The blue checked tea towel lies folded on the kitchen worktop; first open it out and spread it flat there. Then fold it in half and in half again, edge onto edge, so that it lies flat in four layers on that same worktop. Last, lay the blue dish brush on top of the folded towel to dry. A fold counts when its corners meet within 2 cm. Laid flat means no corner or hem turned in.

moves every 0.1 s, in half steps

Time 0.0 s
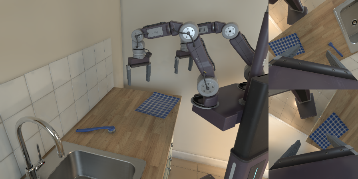C525 R583622571500600500411500455110e640548541 L504616508500600500411500455110e565541489

R504498499500500500497 L504498499
R508500504500498500500 L497504497501498502500
R516504509500494500488 L490512495503492501500
R531512521500486500500 L476526491506484504500
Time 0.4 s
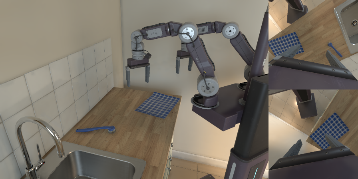C525 R585623572500600500412500452098e640548542 L502618507499600501412500452110e564541489

R544520535500476500489 L459544487506476506497
R556524546500470500500 L447556482507472508500
R562526550500468500490 L440560481510468509500
R565528554500468500500 L438562479510466511500
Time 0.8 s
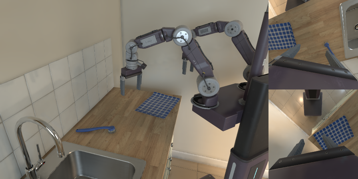C525 R597629582500600499424499435077e646546545 L490630503494600507425499434107e557545488

R567528553502468499490 L438562479510466511500
R567528553502466499500 L438562481510468509500
R565526552502466499489 L438562479508468510497
R565528552500468500500 L437562477508466512500
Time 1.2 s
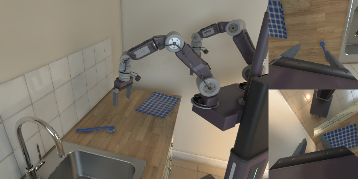C525 R610635593500600500442499418056e651545549 L477644499486598510442500418107e547552486

R565528554502468499491 L438560479510466511496
R565528552502468499500 L438560479510466511500
R561524547502468499497 L438562479510466511500
R549520538502474499500 L437562477508466512500
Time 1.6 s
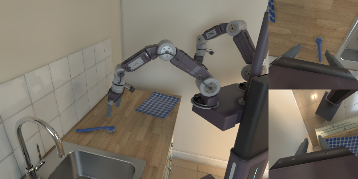C525 R622641604499600500463499407044e655546555 L463657495477596513464504407103e538561483

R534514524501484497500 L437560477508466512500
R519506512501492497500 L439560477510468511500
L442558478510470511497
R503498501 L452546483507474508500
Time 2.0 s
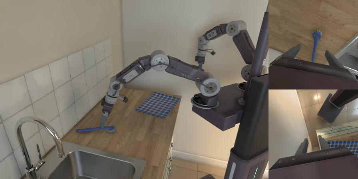C525 R625642606500600500468500405044e656547557 L451670491468594513486508401100e529574481

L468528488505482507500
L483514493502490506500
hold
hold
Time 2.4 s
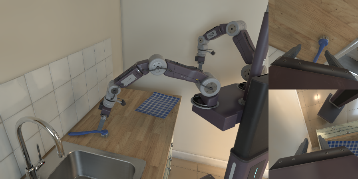C525 R625642607501600500468500405044e656547557 L447673489465593512492509401100e527579481

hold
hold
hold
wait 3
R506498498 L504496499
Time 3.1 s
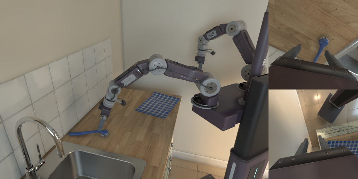C525 R625642607501600500468500405044e656547557 L447673489464593512492509401100e527579481

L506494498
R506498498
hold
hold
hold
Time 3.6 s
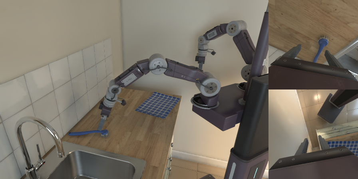C525 R626642606500600500468500405044e656547557 L447673489464593512492509401100e527578481

L502498493503502503497
L499496484509502507493
L496494470515504514500
L493494456519506519493
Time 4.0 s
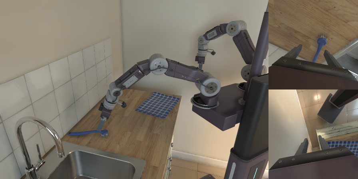C525 R626642607501600500468500405044e656547557 L447673486460590518490515402093e528577477

L490494448522506522500
L489494449522506522491
L484502461517506519500
L480512479513504514489
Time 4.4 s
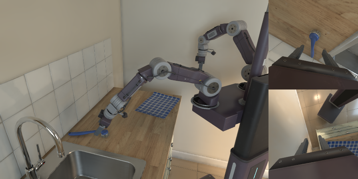C525 R626642606500600500468500405044e656547557 L444673476449580532482527405077e528580465

L477524500507502508500
L476530510501500504492
L478530516501500502500
L480524515501500502493
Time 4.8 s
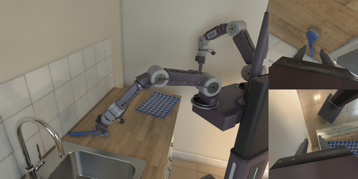C525 R626642606500600500468500405044e656547557 L439679477447577535481530407058e525589465

L482520515
L481516513500500500493
L483516512
L485514512
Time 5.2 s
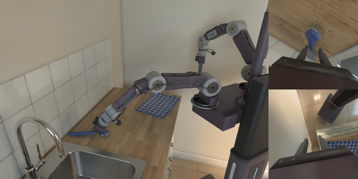C525 R626642606500600500468500405044e656547557 L434684480447577536480530407044e524597466

L490510508
L495504504
L499500503
L501500502501500502497
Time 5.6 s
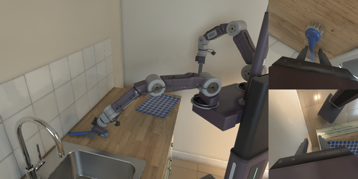C525 R626642606500600500468500405044e656547557 L433685481447577535481530407044e523601467

hold
L500500500500500500500
hold
hold
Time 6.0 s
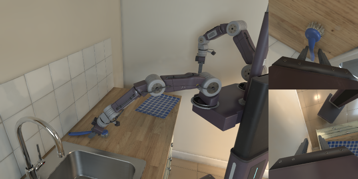C525 R626642606501600500468500405044e656547557 L432685482447577535480529406041e523601467

L503500501
hold
hold
L503500501500500500460
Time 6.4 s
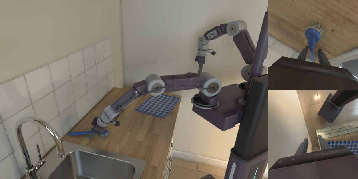C525 R626642606500600500468500405044e656547557 L432685482446577535480529406041e523601467

hold
hold
hold
L502498499
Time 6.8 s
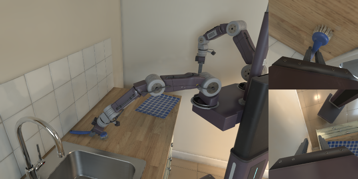C525 R626642606501600500468500405044e656547557 L432686482447577535480529406017e523601467

hold
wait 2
L506488498
L513478494
L528468484500502500500
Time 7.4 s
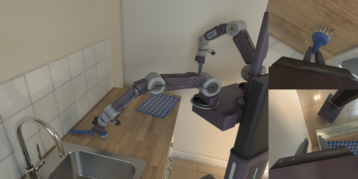C525 R626642606501600500468500405044e656547557 L434683481446577535481529406017e523598467

L550464474500504500500
L574472464500508500500
L592482453500510500500
L599488449502512499500
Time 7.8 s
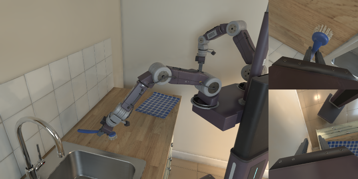C525 R626642606501600500468500405044e656547557 L446679474447576537476529407017e528583461

L601492448501512497500
L601492448499512498500
L601492450500512500500
L601492450500512500500
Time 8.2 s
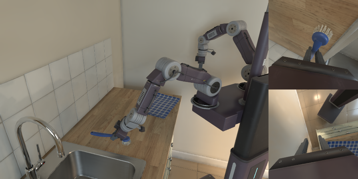C525 R626642606501600500468500405044e656547557 L470677462451576542468529410017e536574452

L601492448501512497500
L597496449501512497500
L590504454499510498500
L572518464499508498500
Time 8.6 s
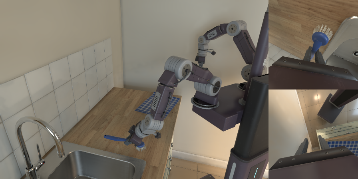C525 R626642606501600500468500405044e656547557 L488677451454576545462529412016e544570442

L557530474
L536536483
L522532490
L511522496
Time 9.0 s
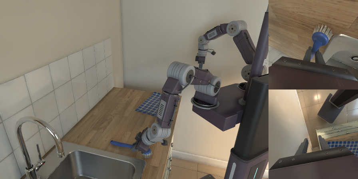C525 R626642606501600500468500405044e656547557 L495684448456577546461530413017e546574436

L504510501
L502502499
hold
hold
L501498502
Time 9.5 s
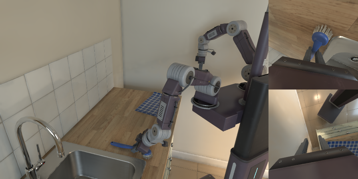C525 R626642606500600500468500405044e656547557 L495685448456577546461530413017e546575436

hold
hold
hold
L501500502
hold
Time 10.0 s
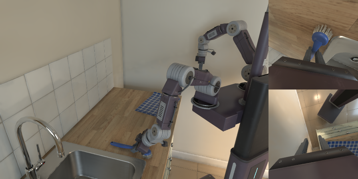C525 R626642606500600500468500405044e656547557 L495686448456577546461530413017e546576436

hold
L503498501
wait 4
L503498501501500502510
hold
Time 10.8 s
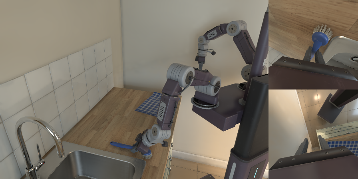C525 R626642606500600500468500405044e656547557 L495685448455576546461530413017e546576436

L503498501500500500517
L501496502
L502488499495500498506
L506478498489500491500
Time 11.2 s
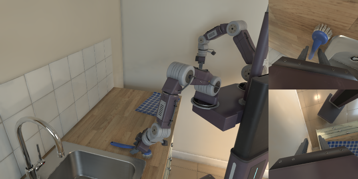C525 R626642606501600500468500405044e656547557 L495684448456578544461528412040e546575436

L509464497481500488500
L514452497475498483500
L518448504474498479500
L520450514474500479500
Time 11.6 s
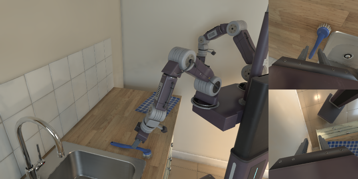C525 R626642606501600500468500405044e656547557 L498675448467590529465517408040e548561446

L523462536476502481506
L529476564481504483500
L533486584484506484510
L537490595487506486500
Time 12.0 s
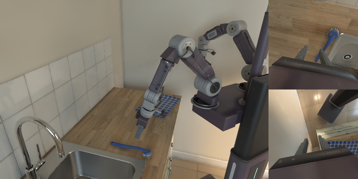C525 R626642606501600500468501405044e656547557 L504670462478596517464508407050e551551461

L539492599488506485505
L540492598488506485500
L539494599489506487503
L539496599492506488500
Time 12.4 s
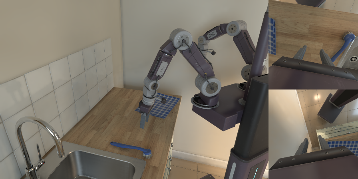C525 R626642606501600500468500405044e656547557 L512669483488599508460503408058e553547477

L535500600492506490500
L533504601495504491500
L531508601497504492500
L531510601498506494500
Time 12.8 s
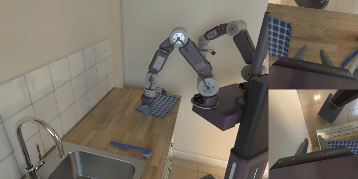C525 R626642607501600500468500405044e656547557 L518670504494600504457500410058e554547491

L531512601498506494500
L529512602500506494500
L529514602500506494500
L529514602499506496500
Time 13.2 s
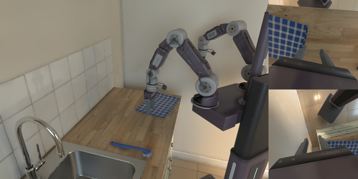C525 R626642607501600500468500405044e656547557 L524673526497600501453500412058e554551504

L530512600499506496500
L529510596501504496500
L523510579501504496500
L517508555501502496500
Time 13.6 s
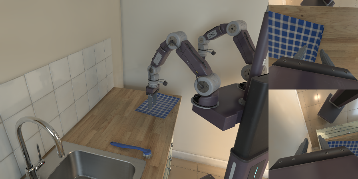C525 R626642607501600500468500405044e656547557 L529676544499600499449499414058e557556516

L511504530
L504500511
L503498501
hold
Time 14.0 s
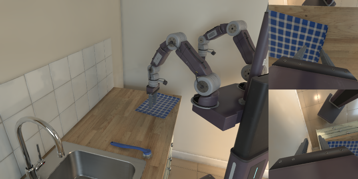C525 R626642606500600500468500405044e656547557 L529676547500600500450500414058e557558519

L502498499500502500500
hold
L501500497500500500500
L501506497
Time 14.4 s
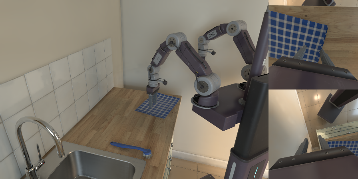C525 R626642607500600500468500405044e656547557 L529676547500600500449500414058e557558519

L501514497
L499528498
L499540498
L499544498500502500500
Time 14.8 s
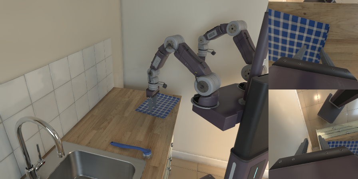C525 R626642607500600500468500405044e656547557 L529683547500600500449500414058e555561521

L499540498
L499530498
L501520497
L501512497
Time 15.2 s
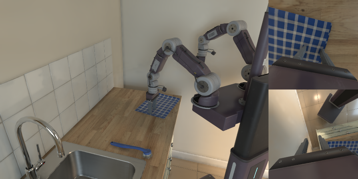C525 R626642606500600500468500405044e656547557 L529688547500600499448499414058e552566523

L501512497
hold
hold
hold
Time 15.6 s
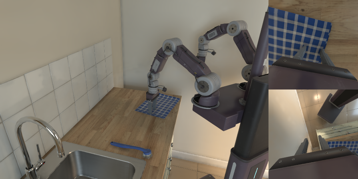C525 R626642607500600500468500405044e656547557 L529688547499600499448499414058e552566523

hold
L500512487
L500510475501498496500
L496510453498494494500
L494510434497494492500
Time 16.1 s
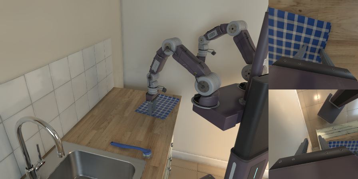C525 R626642607500600500468500405044e656547557 L528688543501600499450499414057e551565521

L494508422497492492500
L494508415497492492500
L494508415497492492500
L493508418497492492500
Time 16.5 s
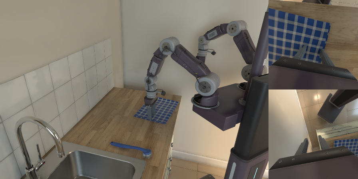C525 R626642607500600500468500405044e656547557 L526688527504600498454500411057e546563513

L493508420495490493500
L495508419495490493500
L495508419497492492500
L495508417497492492500
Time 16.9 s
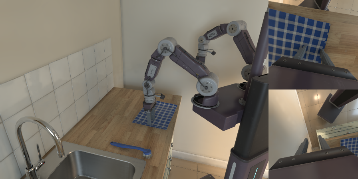C525 R626642607500600500468500405044e656547557 L524688512508600496460500408057e542562503

L495508417498492494500
L493508420498492494500
L495510424498492494500
L495510430498492494500
